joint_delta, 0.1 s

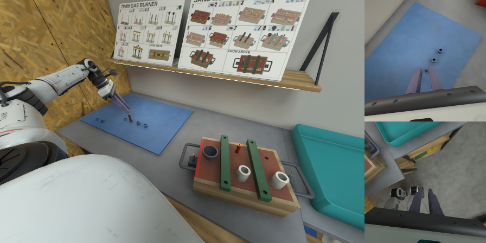R joints 124 72 -99 125 -67 102 -110, 330 -300 198, 0 1 -100, -26 -97 -1, 20. L joints 95 98 -90 58 -71 85 -70, 334 710 101, 36 -19 -91, -49 -87 0, 24. Torso joints 296. Base. Head 45 38. Camera 131 61 478, 56 55 -61, 70 -71 0

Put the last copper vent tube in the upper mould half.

L483500471502527464489500 B500500500
